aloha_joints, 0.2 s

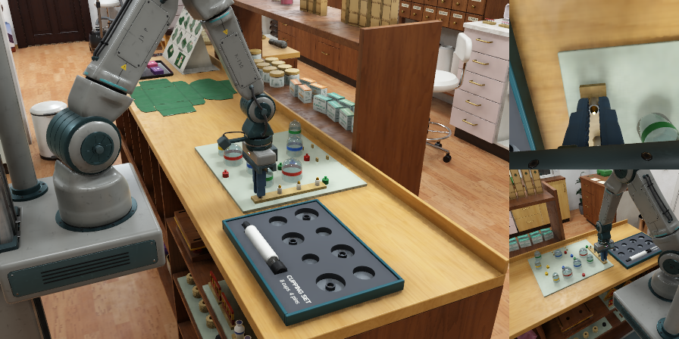R joints -19 33 -10 125 15 22 -3, 458 74 39, 0 0 -100, 1 100 0, 10. Torso joints 574. Base. Camera 34 -975 649, 33 84 -44, 93 -38 -2
[-0.338, 0.581, -0.183, 2.186, 0.266, 0.390, -0.056, 0.09, 0.574, 0.000, 0.000, 0.000]

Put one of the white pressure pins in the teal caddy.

[-0.348, 0.522, -0.209, 2.190, 0.243, 0.445, -0.048, 0.00, 0.574, 0.000, 0.000, 0.000]
